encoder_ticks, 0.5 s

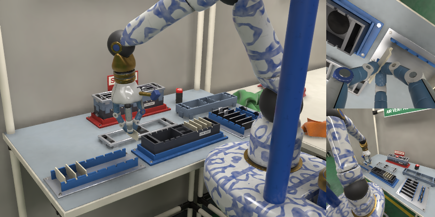R joints -72 22 -31 107 8 57 -53, 359 284 114, 1 -10 -100, 0 100 -10, 2, tips 0 -12 147, 7 4 147, -6 4 147. Torso joints 526. Base. Camera -478 807 563, 74 -57 -37, -60 -80 2
1233,2303,1691,3269,2145,2697,1446,2,0,-12,147,7,4,147,-6,4,147,526,0,0,2048

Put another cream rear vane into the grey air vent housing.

1272,2190,1638,3411,2005,2692,1420,0,0,-8,146,4,2,145,-2,1,145,526,0,0,2048
